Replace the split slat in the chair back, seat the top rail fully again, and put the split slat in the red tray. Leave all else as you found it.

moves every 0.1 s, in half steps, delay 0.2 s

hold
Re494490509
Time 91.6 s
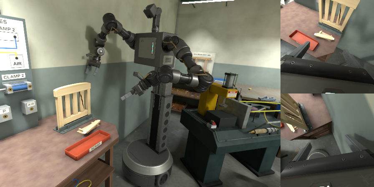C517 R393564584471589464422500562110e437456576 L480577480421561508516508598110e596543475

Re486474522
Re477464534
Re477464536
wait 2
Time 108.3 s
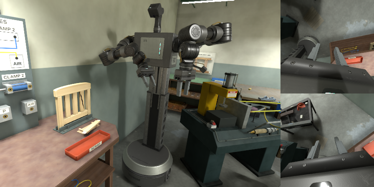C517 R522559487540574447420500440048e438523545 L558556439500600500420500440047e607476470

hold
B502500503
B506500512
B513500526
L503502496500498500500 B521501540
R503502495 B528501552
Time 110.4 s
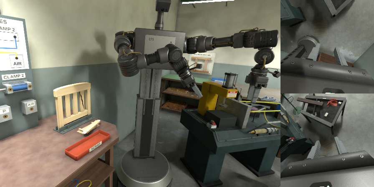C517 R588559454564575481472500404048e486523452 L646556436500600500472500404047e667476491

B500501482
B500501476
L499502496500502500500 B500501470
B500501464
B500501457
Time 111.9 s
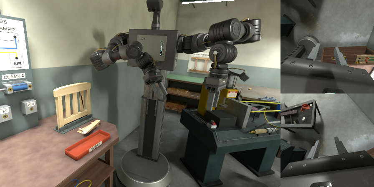C517 R530559440548575453430500429048e441522482 L572556397500600500430500429047e621476438

B500501413
R498500502 B500501413
B501501412
B501501412
B501501410
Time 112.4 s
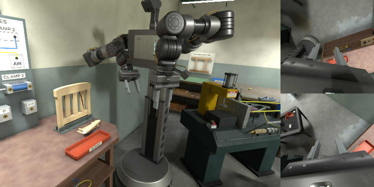C517 R492559446531575441412500453048e421522513 L519556392500600500411500453047e578476417

B501501411
B501501411
B501501413
B501501416
B501501419
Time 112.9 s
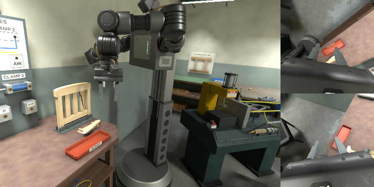C517 R457559464511575434401500484048e410523550 L465556404500600500401500484047e529476409

B501502420
B501502424
B502502427
B502502433
B501502436
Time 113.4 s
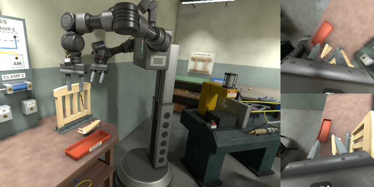C517 R431559489492575434401500513048e412523586 L422556429500600500401500513047e484476416

L502500498 B501502440
R502498498 B501502447
B501502453
L502500498 B501502457
B502502464
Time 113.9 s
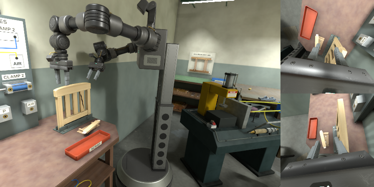C517 R418558512478574437406500534048e420523611 L396556455500600500406500534047e452476430

B502502469
L500500498 B502502475
B502502481
R502500498 B502502488
L502500498
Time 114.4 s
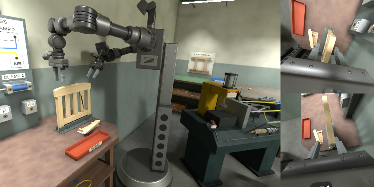C517 R412558525470574440410500544048e427522625 L385556471500600500411500545047e436476440

hold
hold
hold
R500500500
hold
